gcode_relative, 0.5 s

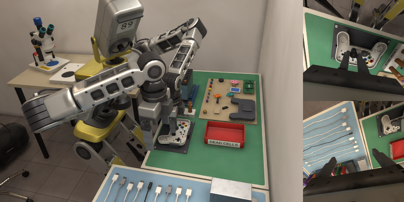R 354 -317 247, 0 0 -100, 0 100 0, 110. L 306 -66 59, 0 0 -100, -14 99 0, 23. Base. Camera 607 -848 738, -37 75 -54, 92 39 -9

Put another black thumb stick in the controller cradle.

T2 G91 G1 X-0.2 Y0.7 Z-19.2 A0.0 B0.0 C0.0 S19.6
